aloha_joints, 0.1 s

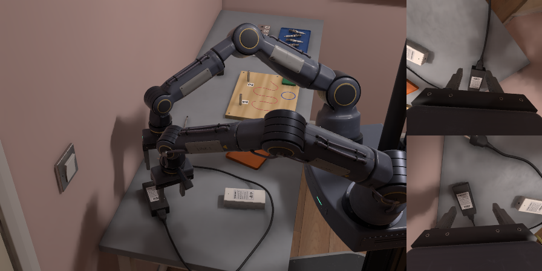R joints 1 60 17 60 -33 68 -70, 620 -131 132, -1 8 -100, -100 -3 1, 86. L joints -12 63 11 61 -25 61 -44, 607 4 127, 4 -15 -99, 96 28 -1, 54. Torso joints 535. Base. Camera 659 1086 1184, -10 -78 -61, -99 13 0
[-0.212, 1.101, 0.195, 1.056, -0.434, 1.056, -0.765, 0.49, 0.024, 1.040, 0.305, 1.041, -0.574, 1.195, -1.214, 0.78, 0.535, 0.000, 0.000, 0.000]

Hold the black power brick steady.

[-0.196, 1.185, 0.210, 0.984, -0.446, 1.036, -0.847, 0.49, 0.029, 1.148, 0.316, 0.926, -0.597, 1.198, -1.344, 0.78, 0.535, 0.000, 0.000, 0.000]
